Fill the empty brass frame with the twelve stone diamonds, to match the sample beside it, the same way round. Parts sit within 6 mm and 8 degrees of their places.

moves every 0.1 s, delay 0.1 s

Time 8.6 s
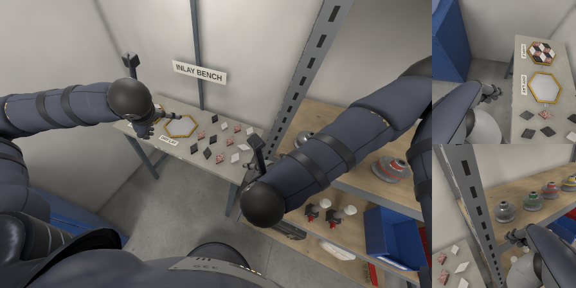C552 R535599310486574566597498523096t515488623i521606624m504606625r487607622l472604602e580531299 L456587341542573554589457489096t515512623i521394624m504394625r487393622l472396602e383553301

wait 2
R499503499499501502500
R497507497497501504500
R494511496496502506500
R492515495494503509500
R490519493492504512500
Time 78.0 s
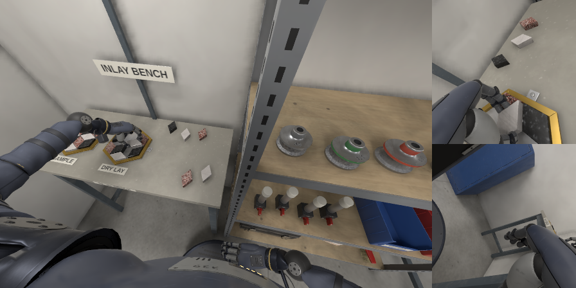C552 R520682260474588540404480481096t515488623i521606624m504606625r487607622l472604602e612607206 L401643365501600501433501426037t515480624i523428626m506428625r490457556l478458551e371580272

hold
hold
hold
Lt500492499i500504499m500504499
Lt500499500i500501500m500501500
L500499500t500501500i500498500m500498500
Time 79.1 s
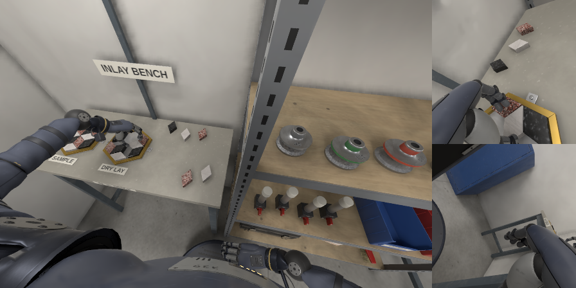C552 R520683260474588540404480481096t515488623i521606624m504606625r487607622l472604602e612608206 L402639364501600501428502430047t514485624i524422626m507422626r490458557l478459551e371579273

L531491480500508500500r500501503l501502504e493485494
L537496475500509500500r500500502l500501504
L540499474500509500500r500500502l501501504
L540500475500508500500r500500502
L540500475500508499500t500499500r500500502
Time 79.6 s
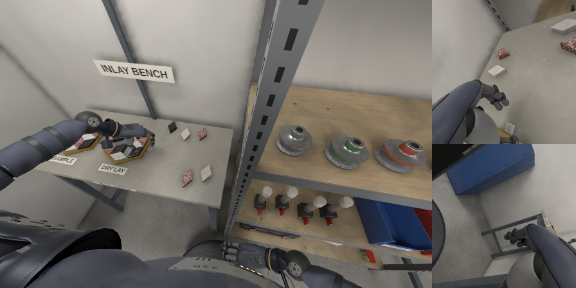C552 R520683260474588540404480481096t515488623i521606624m504606625r487607622l472604602e611608207 L422636352501600501418501443050t515486624i524421626m507421626r490459563l479461558e368573270

L540500474499508499500r500500502l500500501
L540500474499508499500r500500502
L540500475500509500500r500500502
L539500475500509500500
L539500475500508499500
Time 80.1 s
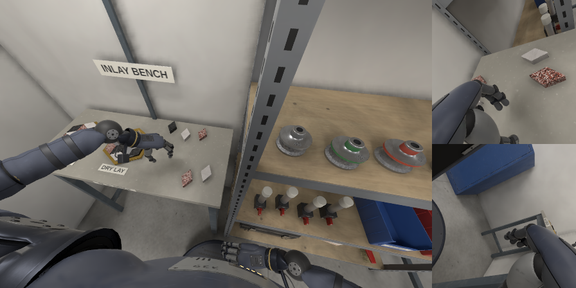C552 R520683260474588540404480481096t515488623i521606624m504606625r487607622l472604602e611608207 L444636338501600501410501457049t515485624i524421626m507421626r490459565l478461559e369576270

L540501475500508499500
L539501475500508500500
L533502479500508500500
L526505483500508500500
L518508489500507500500
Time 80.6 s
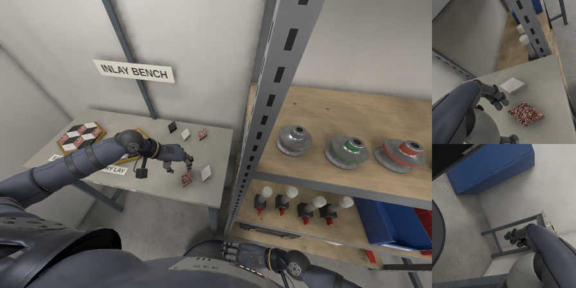C552 R520683260474588540404480481096t515488623i521606624m504606625r487607622l472604602e611608207 L464637325501600501404502472049t515485624i524421626m507421626r490459566l479461559e374586273

L510508494500506499500
L504505498
hold
hold
hold
L499511500
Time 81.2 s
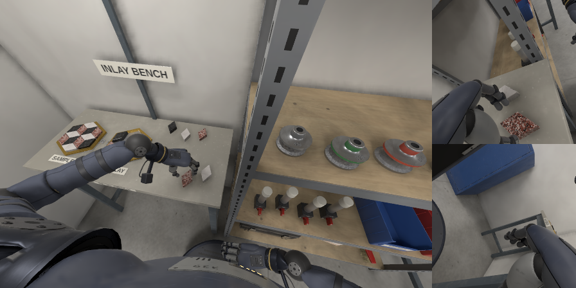C552 R520683260474588540404480481096t515488623i521606624m504606625r487607622l472604602e611608206 L468640322502600501402502478049t515485624i524421626m507421626r490459566l479461559e378591274

L499522500499500501500
L500520500
L501513500500500500500t500496500i500505500m500505500
L500507499t500495500m500506500
L500503500i500506500m500506500
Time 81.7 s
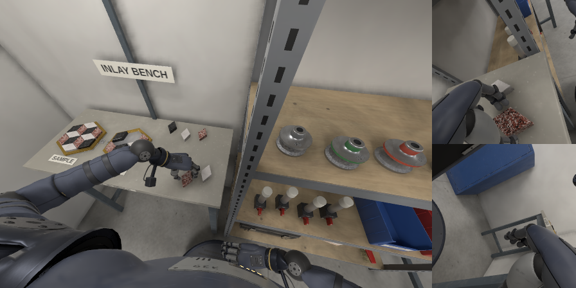C552 R520683260474588540404480481096t515488623i521606624m504606625r487607622l472604602e611608206 L468648322501600500402501478048t515484624i524422626m507422626r490459566l479461559e379594273

Lt500496500i500505500m500505500
Lt500499500i500502500m500501500
Lt501493499i500503499m500503499r500500499l500500499
Lt501487498i499506499m500506498r500500497l501500497
Lt501483496i499508498m499508497
Lr500500497l501499497
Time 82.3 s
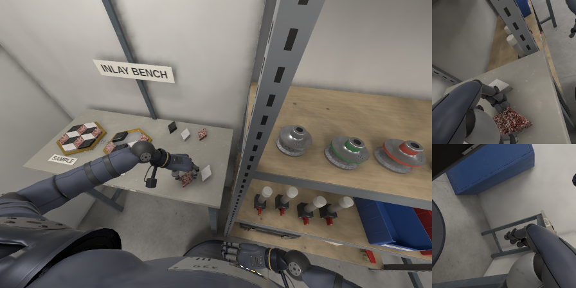C552 R520683260474588540404480481096t515488623i521606624m504606625r487607622l472604602e611608207 L468648322501600500402501478038t515481624i524427626m507427626r490459565l479461558e379594273

L500499500i499509498m499509497r500500497l501499497
L500493500t501484497m500509498
L499485500500499500500r500500497l500500498
L494479503500496500500m500508498l500500498
L486476507500493500500r500499497l500500498
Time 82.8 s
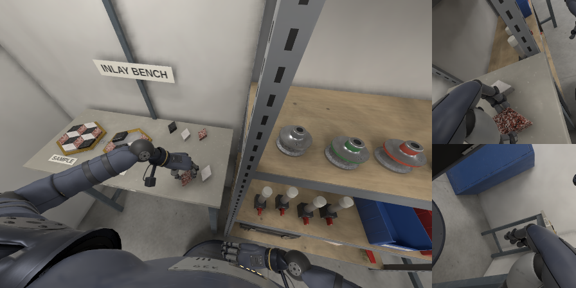C552 R520683260474588540404480481096t515488623i521606624m504606625r487607622l472604602e611608206 L467645322501600500403501478037t515480624i523428625m506428625r490460560l479460554e379593273

L471481513500491500500
L459490518500490500500
L453496521500490500500r500499498l500499499
L452499523500491500500
L453500523500491500500
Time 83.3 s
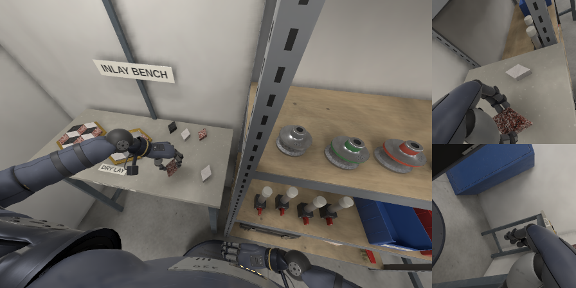C552 R520683260474588540404480481096t515488623i521606624m504606625r487607622l472604602e612608207 L450637330501600500408501462037t515480624i523428625m506428625r490459557l479460552e370577270

L453500522500491500500
L452500522500491500500r499499499l500499499
L452499522500490501500
L452499522500490501500
L452500522500491500500
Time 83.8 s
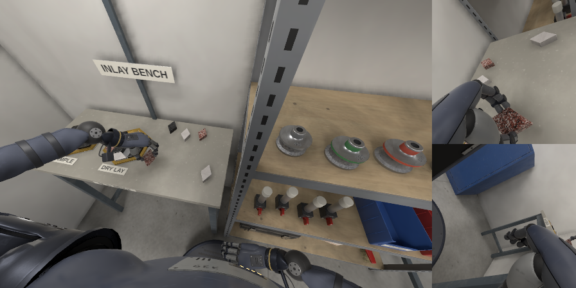C552 R520683260474588540404480481096t515488623i521606624m504606625r487607622l472604602e612608207 L424637343501600500416501446037t515480624i523428625m506428625r490457556l478458551e365563267

L455500521500491500500
L458501519501490501500
L464502516501490501500
L472503513500491500500
L481504509500493500500
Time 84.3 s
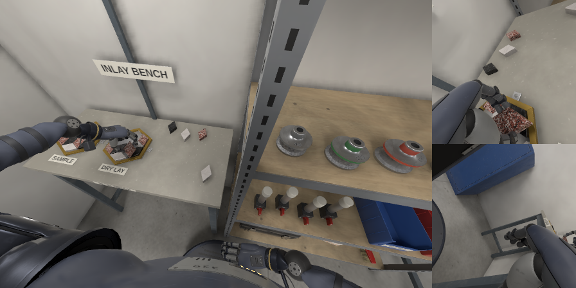C552 R520683260474588540404480481096t515488623i521606624m504606625r487607622l472604602e612608206 L400638354501600501427502431037t515480624i523428625m506428625r490457556l478458551e365563267

L488505506500494501500
L495503502
L499500500
hold
hold
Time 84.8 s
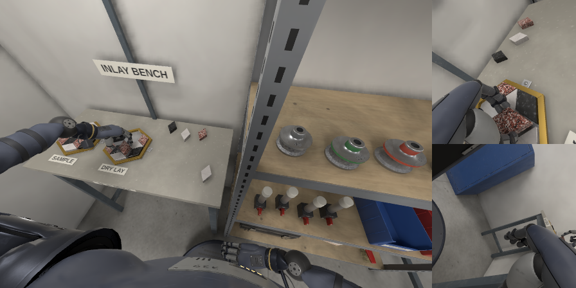C552 R520683260474588540404480481096t515488623i521606624m504606625r487607622l472604602e612608206 L393640357501600501434502425037t515480624i523428625m506428625r490457556l478458551e365565267

L501503500
L501507500501501500500
L501507500
L501506500t500483497
L500505500
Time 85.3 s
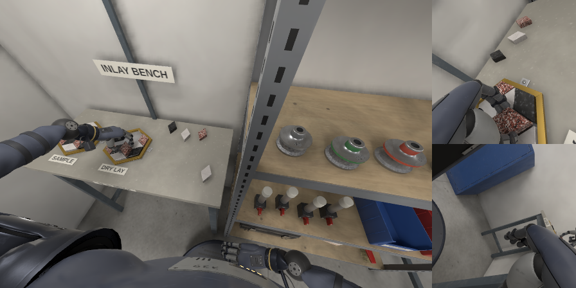C552 R520683260474588540404480481096t515488623i521606624m504606625r487607622l472604602e612608206 L394643357501600502433502426037t515480624i523428625m506428625r490457556l478458551e366567267

L500503500
hold
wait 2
Lt500491499i500504500m500504499
Lt501500500i500501500m500501500
L500499500t500501500i500498500m500498500
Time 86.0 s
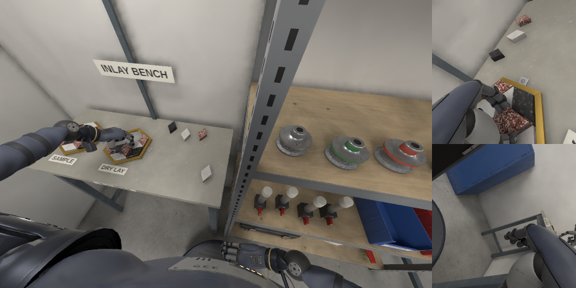C552 R520683260474588540404480481096t515488623i521606624m504606625r487607622l472604602e611608206 L394644357501600502433502426038t514480624i523428625m506428625r490457556l478458550e366569267

L500497500t500502500i500497500m500497500
L501491500500503500500t500503500i500496500m500496500
L504485501500507500500t500504500i500496500m500495500r500501502l500501501
L514483505500508500500i500497500r500502506l501502505
L526486508500508500500t501501500i500498500r500501504l500501504
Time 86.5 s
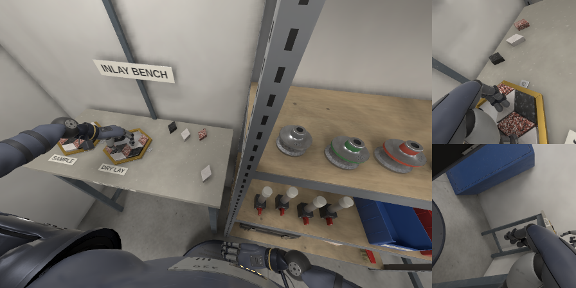C552 R520683260474588540404480481096t515488623i521606624m504606625r487607622l472604602e611608207 L395640358501600502429502429046t514484625i524423626m506423626r490457556l478458551e366568267

L537492511499508500500r500502504l501502504
L544496514499508500500r500501505l500501504
L546499515500507500500l501501504
L546500515500507500500r500499503l500499503
L547500515500508500500r500500502l501500502
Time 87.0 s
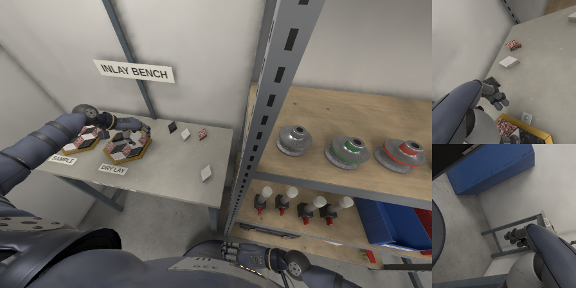C552 R520683260474588540404480481096t515488623i521606624m504606625r487607622l472604602e611608206 L415636364501600501420502441049t515485625i524422626m506421626r490460564l478461558e373579276

L547499515501508500500
L546500514501508500500
L546500514500508500500
L546500514500507500500
L546499515500507500500
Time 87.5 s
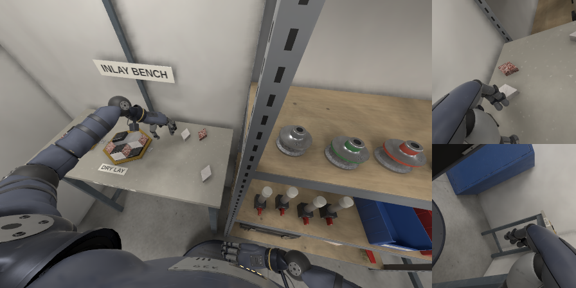C552 R520683260474588540404480481096t515488623i521606624m504606625r487607622l472604602e611608206 L441636372501600501411501454049t515485625i524422626m506421626r490460566l479461560e387590291

L546499515500508500500
L546500515500508500500e533502526
L546501514500507500500
L544501514501507499500
L537503512501508499500
